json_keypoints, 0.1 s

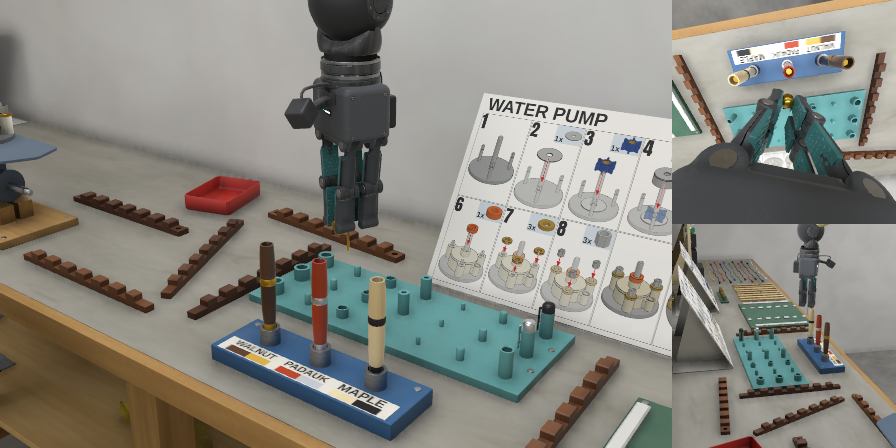R 746 -260 205, 1 0 -100, 26 97 0, 15. Base. Camera 185 -852 509, 63 69 -37, 74 -67 0
{"arm": {"points": [745.1, -259.9, 324.7, 741.4, -277.0, 204.7, 750.5, -243.2, 204.7]}, "base": [0.0, 0.0, 0.000]}

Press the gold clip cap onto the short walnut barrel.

{"arm": {"points": [721.9, -231.2, 337.7, 715.8, -239.0, 217.7, 728.5, -223.7, 217.7]}}
